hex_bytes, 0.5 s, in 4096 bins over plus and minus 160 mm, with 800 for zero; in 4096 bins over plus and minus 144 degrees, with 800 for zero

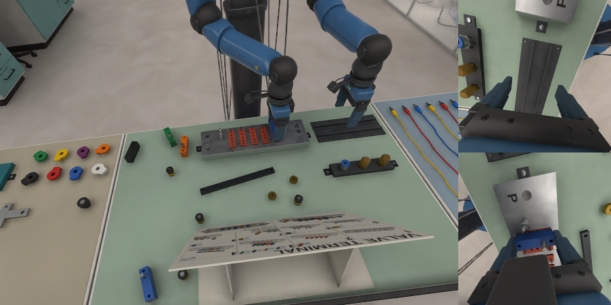R 114 596 538, 0 100 0, 11 0 -99, 76. L 349 572 568, 0 100 0, -10 0 99, 88. Base. Camera 659, -6 80 60, 100 7 0

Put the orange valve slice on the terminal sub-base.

8018037B68008008001138008008008008008000F7800800800
